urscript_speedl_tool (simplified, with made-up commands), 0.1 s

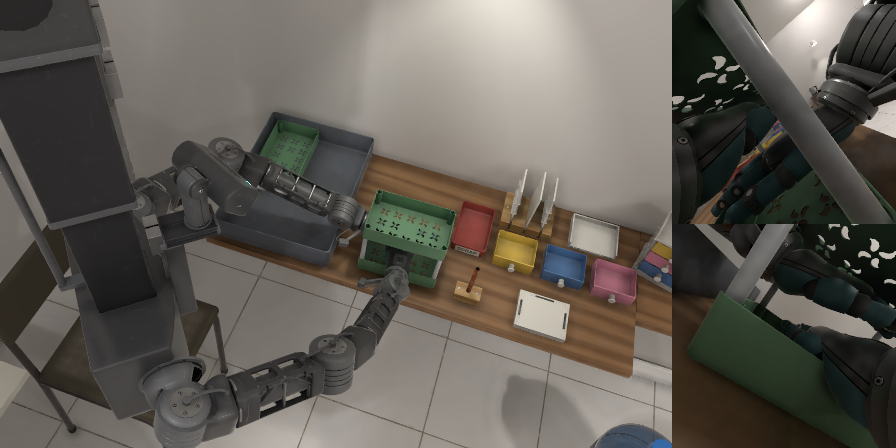R 272 1522 1068, 15 86 49, 25 -51 82, 28, tips 55 104 75, 28 143 97, 5 151 104, -17 144 98. L 301 1457 1040, 63 75 -19, -72 66 23, 28, tips 55 -104 74, 26 -141 100, 4 -153 102, -18 -145 97. Base. Camera 1500, 5 79 61, 100 -6 0

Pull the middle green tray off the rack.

right: speedl(in_tool([0.000, 0.000, 0.000, 0.00, 0.00, 0.00]), a=5)
right: rq_move(220)
right: set_thumb([0.000, 0.000, 0.000])
right: set_index([0.000, 0.000, 0.000])
right: set_middle([0.001, 0.009, -0.006])
right: set_ring([0.000, 0.000, 0.000])
left: speedl(in_tool([0.002, -0.025, -0.011, 0.00, 0.00, 0.00]), a=5)
left: rq_move(179)
left: set_thumb([0.000, 0.000, 0.000])
left: set_index([0.000, 0.000, 0.000])
left: set_middle([0.000, 0.000, 0.000])
left: set_ring([0.000, 0.000, 0.000])
set_base([0.000, 0.000, 0.00])
